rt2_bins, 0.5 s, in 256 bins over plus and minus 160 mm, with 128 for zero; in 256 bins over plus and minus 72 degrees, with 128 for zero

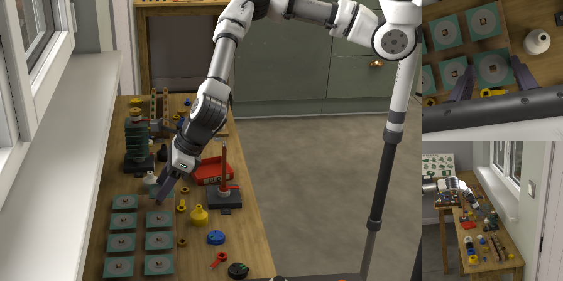R 827 186 50, 50 -1 -87, -2 -100 0, 57. Base. Camera 795 1219 737, -7 -87 -48, -100 8 0

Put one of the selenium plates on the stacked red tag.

0 74 125 200 128 129 129 146 128 128 128
